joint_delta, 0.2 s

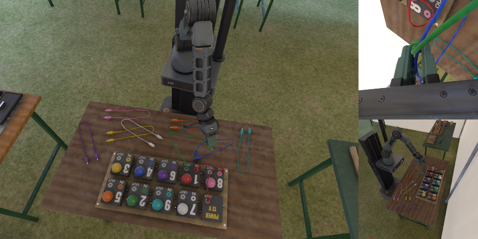R joints -24 29 121 128 14 -44, 498 236 205, 48 42 -77, -67 -39 -63, 13. Torso joints 563. Base. Camera 952 184 1058, -52 -11 -84, -27 96 3

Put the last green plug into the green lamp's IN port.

R520506448512392422487 B500500500
